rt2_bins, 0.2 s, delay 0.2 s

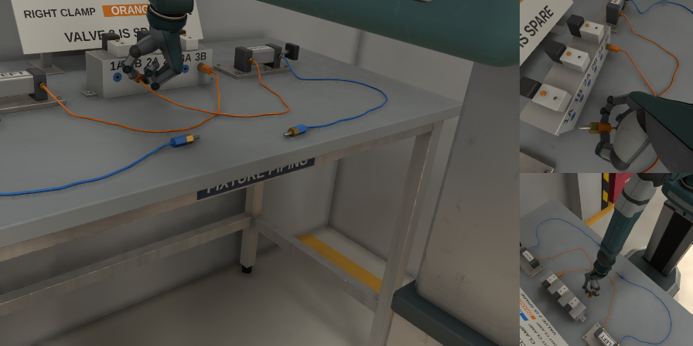R 640 -18 47, 44 55 -71, -7 -77 -64, 1, tips 16 34 106, 27 56 106, 6 45 62. Camera -226 462 358, 66 -62 -43, -65 -76 9

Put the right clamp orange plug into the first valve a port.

0 129 128 127 128 128 128 255 128 124 131 127 131 131 128 128 128
